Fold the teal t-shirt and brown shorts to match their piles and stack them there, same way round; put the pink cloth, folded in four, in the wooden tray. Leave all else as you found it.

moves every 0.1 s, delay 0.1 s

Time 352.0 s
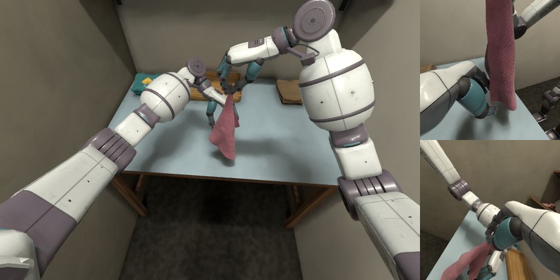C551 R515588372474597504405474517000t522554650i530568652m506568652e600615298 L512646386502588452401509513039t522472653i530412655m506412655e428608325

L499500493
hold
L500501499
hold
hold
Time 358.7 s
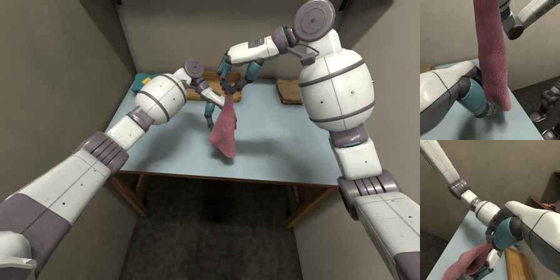C551 R515588372474597504405474517000t522554650i530568652m506568652e600615298 L510644384502588453401509513028t522466652i530418654m506417654e423609324

L500500500t500495499i500505499m500503499
Lt501486497i500510497m500505498
Lt502483496i500512497m500507498
hold
Lt501492498i500505499m500504500
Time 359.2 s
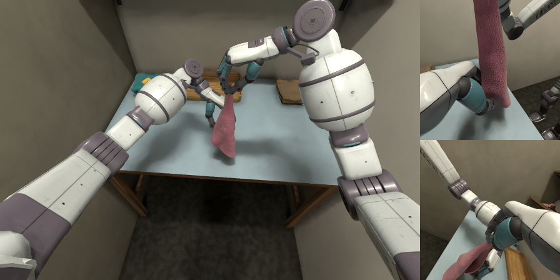C551 R515588372474597504405474517000t522554650i530568652m506568652e600615298 L510644384502588453401509513006t523453650i530429652m506424652e423609324

Lt500494499i500505499m500503500
Lt500494498m500503500
Lt500493498i500507499m500504500
Lt500492498
Li500508498m500503500
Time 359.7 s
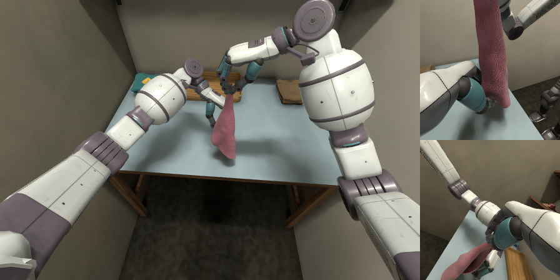C551 R515588372474597504405474517000t522554650i530568652m506568652e600615298 L510644384502588453401509513003t522452650i530430653m506429653e423609324

Lt501490497i500508497m500503499
Li499509497
Lt501490497m500502500
hold
Li500510497m500502500
Lt501489497
Li500511497
Lm500502499
Lt501488496i499512496
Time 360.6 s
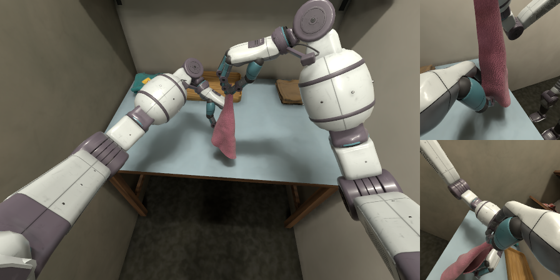C551 R515588372474597504405474517000t522554650i530568652m506568652e600615298 L510644384502588453401509513000t522451651i530430654m506432652e423609324

Lm500503500
Lt502487496
Li500512496
hold
Lt502486495i500513496m500503499
R501500499500501500500 L501499501
R502501498500503500500 L502498503501499500500
R503502496501505500500 L502498506503499500500t502485495i500513495
R504502494501506500500 L502498507503499500500m500503499
